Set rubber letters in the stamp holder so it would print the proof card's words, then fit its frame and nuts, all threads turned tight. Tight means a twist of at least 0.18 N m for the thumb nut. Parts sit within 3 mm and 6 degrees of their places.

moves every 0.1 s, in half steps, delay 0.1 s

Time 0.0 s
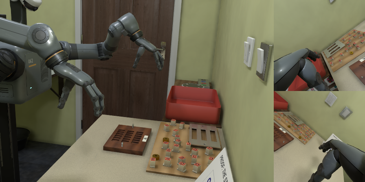C516 R465571448500600501599501485096t517487622i529606624m506607625r482607621e351507453 L517561572500600500401500516096t517513622i529394623m506393625r482393621e458555649

hold
R500496500 L500496500
R500486500e500486500 L500486500e500486500
R500472500e500470500 L500472500e500472500
R500460500e500460500 L500460500e500460500
R497450501e498460499 L497450501e501456498
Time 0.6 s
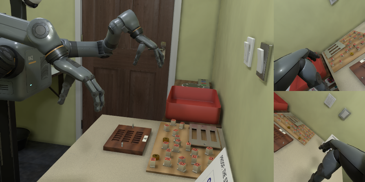C516 R465566448500600501599501485096t517487622i529606624m506607625r482607621e351504453 L517556572500600500401500516096t517513622i529394623m506393625r482393621e458551649

R500448500e498460499 L500448500e501454498
R500456500e500460500 L500456500e501458498
R500462500e500460500 L500460500e500460500
R500460500e500460500 L500460500e500460500
R500460500e500460500 L500460500e500460500
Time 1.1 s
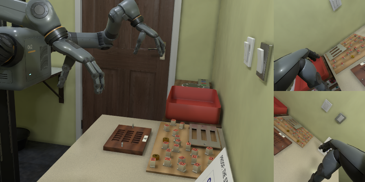C516 R465552448500600501599501485096t517487622i529606624m506607625r482607621e351490453 L517542572500600500401500516096t517513622i529394623m506393625r482393621e458537649

R499462502e500460500 L498462499e500462500
R500460500e500460500 L498460499e500460500
R500460500e500460500 L500460500e500460500
R500460500e500460500 L500460500e499460502
R500462500e500460500 L500462500e499462502
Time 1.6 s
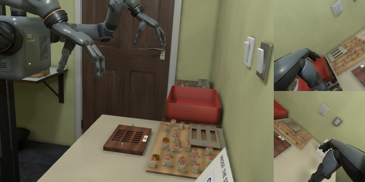C516 R465541448500600501599501485096t517487622i529606624m506607625r482607621e351479453 L517531572500600500401500516096t517513622i529394623m506393625r482393621e458526649

R500468500e500458500 L499468502e499464502
R498480499e502464501 L500480500e497474503
hold
hold
hold
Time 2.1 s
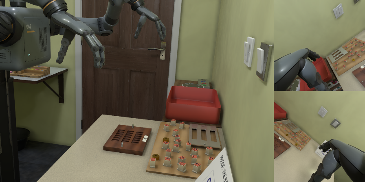C516 R464537448499600501599501485096t517487622i529606623m506607625r482607621e351472453 L517527572500600500401500516096t517513622i529394623m506393625r482393621e458521649

hold
hold
B500500501
B501500508
B501500519
R503500503 L501500503 B502500533
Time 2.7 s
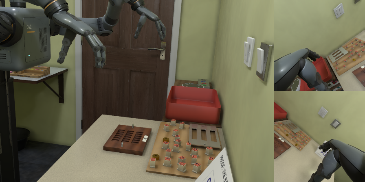C516 R467536450500600501599500487096t517487622i529606623m506607625r482607621e354473453 L517526575500600500401500514096t517513622i529394623m506393625r482393621e456521651

B503500544
R502498505 L500500506 B504500553
B504500561
L499500502 B505500568
R499500502 B505500573
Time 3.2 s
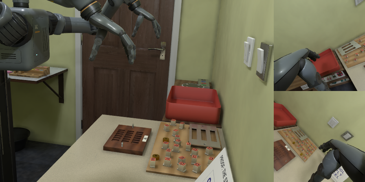C516 R490536473499600501600501508096t517487622i529606623m506607625r482607621e379473452 L512527606499600500400500493096t517513622i529394623m506393625r482393621e437521668

L499498502 B505500576
B505500578
B506500578
R500498500 L499500502 B506500575
B505500569
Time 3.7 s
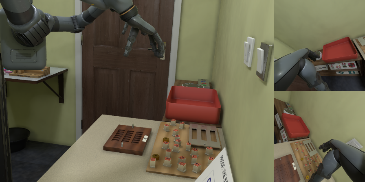C516 R512536512499600501593501536096t517487622i529606623m506607625r482607621e412473460 L496527647500600500406500465096t517513622i529394623m506393625r482393621e406521684

B504500563
L499498497 B504500555
R497498497 B503500546
B503500535
L501500496 B502500523
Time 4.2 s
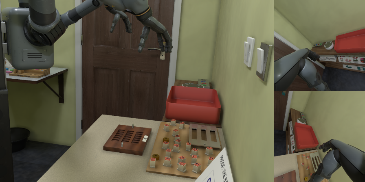C516 R521536542499600500584501554096t517487622i529606623m506607625r482607621e432473471 L478527670500600500415500447096t517513622i529394623m506393625r482393621e382521689

R501500496 B501500511
R500500494 L501498496
hold
hold
hold
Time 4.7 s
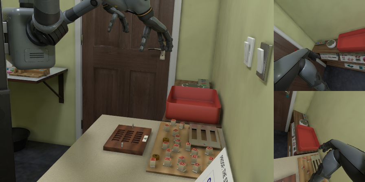C516 R521536544499600500583501555096t517487622i529606623m506607625r482607621e434473472 L476526672500600500416500446096t517513622i529394623m506393625r482393621e380521689

hold
hold
Rm500492500r500498500
Rm500470495r502475501
Rm500447475r505446485
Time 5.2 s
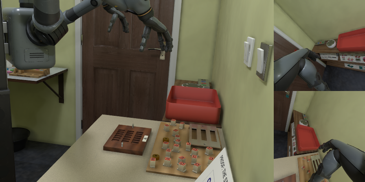C516 R521536544499600500583501555096t517487622i529606623m506595624r483600622e434473472 L476527672500600500416500446096t517513622i529394623m506393625r482393621e381521689

Ri500499500m500448455r504441460
Rm500469458r502461447
Rm500490475r501486465
hold
Rm500500497r500500495
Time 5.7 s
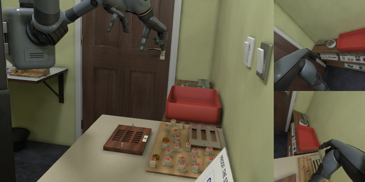C516 R521536544499600500583501555071t517487622i529605624m506544576r487540571e434473472 L476527672500600500416500446096t517513622i529394623m506393625r482393621e381521689

R502502501500502500500m500500499r500501496
R509516505500510500500e515504501
R518534510500522500500t500503501i499492501e529508502
R528562516500536500500t500508502i499486502e552508510
R536584523500544500500t500512502i499484501e579522511
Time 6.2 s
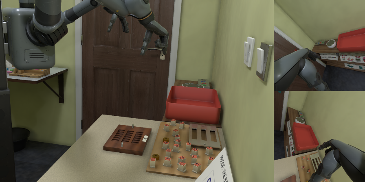C516 R525544546499600500591501541064t517490623i528597625m506544575r487541567e441474473 L476526672500600500416500446096t517513622i529394623m506393625r482393621e381521689

R539596527501548498500t500511501i499487500e604564499
R542596525499548497500t500511500i499489500e614620483
R538584518501544496500t500509500i499488500e600660480
R532576511501542496500t500510500i499488500e580668495
R530572517501538498500t500510500i499488500e567648522
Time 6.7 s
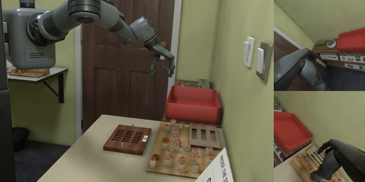C516 R535568552499600501600501499037t517507624i526577625m506544575r487541567e467506471 L477527672500600500416500446096t517513622i529394623m506393625r482393621e380521689

R532588524500542500500t500509500i500495500e561640543 Le503502499
R537600528498548499500t500508500i500496500e554630562
R539606529498550499500t500508500i500498500e544614573
R537608526498548499500e535596580
R536606523499548497500t500510498i499487497m500500498r500500498
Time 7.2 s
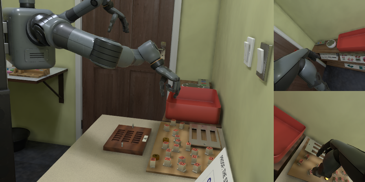C516 R545595559499600500590501456020t517520624i526569625m506544575r487541567e481539488 L476527672500600500416500446096t517513622i529394623m506393625r482393621e381521689

R533598520499544497500t500503500i500499500m500499500r500499500
R524576515501532498500t500502500i500503500m500500501
R516548510500518500500i501506501m500500501r500500501
R507522505500508500500
hold
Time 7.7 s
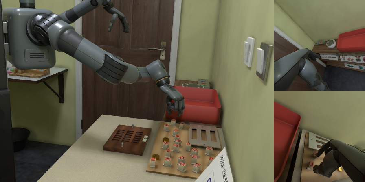C516 R551612563500600500576500435016t517524624i525568625m506544575r487540567e483551503 L476527672500600500416500446096t517513622i529394623m506393625r482393621e381521689

hold
hold
R499518502
R499536504
R499540504
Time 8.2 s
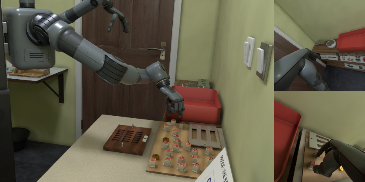C516 R550616563500600500576500435016t517524624i525568625m506544575r487540567e482553503 L476527672500600500416500446096t517513622i529394623m506393625r482393621e381521689

R499534502501498498500
R500524500
R500514500
R500506500
R498502499
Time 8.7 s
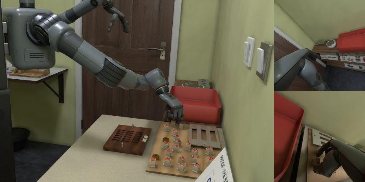C516 R550622563500600500576500435016t517524624i525568625m506544575r487540567e482555505 L476527672500600500416500446096t517513622i529394623m506393625r482393621e381521689

hold
Rt500506500i500496500
R500500500
Rt500506500i500496500
Rt500505500i500496500
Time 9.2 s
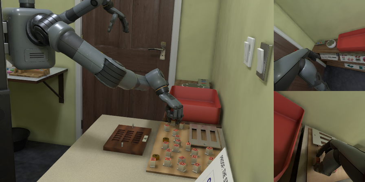C516 R550622563500600500576500435009t517529624i525565625m506544575r487540567e482555505 L476527672500600500416500446096t517513622i529394623m506393625r482393621e381521689

Rt500505500i500496500
Rt500501500i500499500
Rt501506498i500494498m500500499r500500498
Rt501512496i499488496m500500497r500500497
Rt502515495i499485495
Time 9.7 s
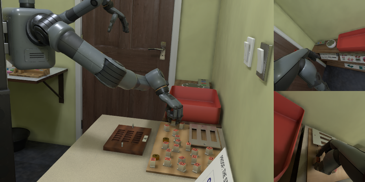C516 R550622563500600500576500435005t517532623i525563625m506544574r487540565e482555505 L476527672500600500416500446096t517513622i529394623m506393625r482393621e381521689

Rm500500497r500500497
Rt503515496i499485495m500500497r500500497
Rm500500497r500500497
Rm500500497r500500497
hold
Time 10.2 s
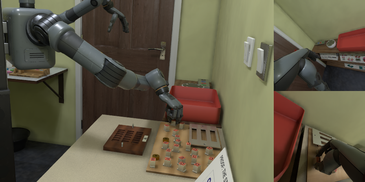C516 R550622563500600500576500435004t516533623i525562625m506544569r487540560e482555505 L476527672500600500416500446096t517513622i529394623m506393625r482393621e381521689

Rm500500497r500500497
hold
R500494500m500500497r500501498e504492499
R500486500
R500474500
R500462500m500501498r500501499
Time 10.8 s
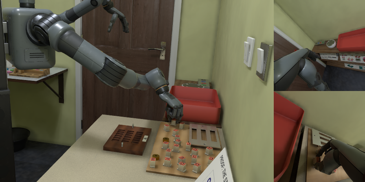C516 R550620563500600500576500435004t516533623i525562625m506544565r487541558e482554504 L476527672500600500416500446096t517513622i529394623m506393625r482393621e381521689

R492460493
R477470481499498502500
R457480466499494502500
R440484449500492500500e474470423
R428486439500490500500
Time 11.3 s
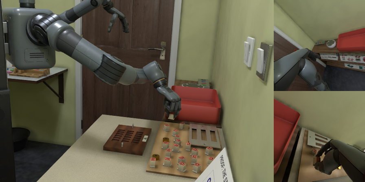C516 R544612557500600500578500438004t516533623i525562625m506545563r487542557e479548492 L476527672500600500416499446096t517513622i529394623m506393625r482393621e381521689

R423490435500490500500
R423494435500490500500
R425498437499490502500t505514495r500501500
R427502438499490502500e461426442
R428506439499490502500e464414451
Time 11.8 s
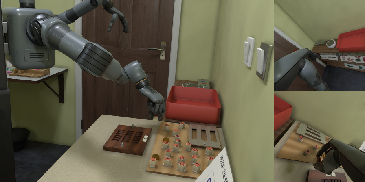C516 R523610540501600500584500445005t516533623i525562625m506545563r486543557e468533471 L476527672500600500416500446096t517513622i529394623m506393625r482393621e381521689

R440508449500492500500e473426469
R457510466500494500500
R475510481499496502500
hold
hold
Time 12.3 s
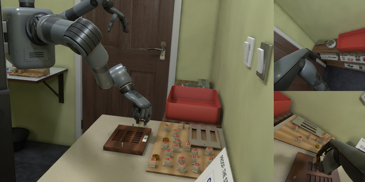C516 R511612529500600500587500450005t517532623i525562625m506545563r486543557e463521466 L476527672500600500416500446096t517513622i529394623m506393625r482393621e381521689

hold
hold
R497500501516500502500
R495504502528500504500
R493516502520500503500
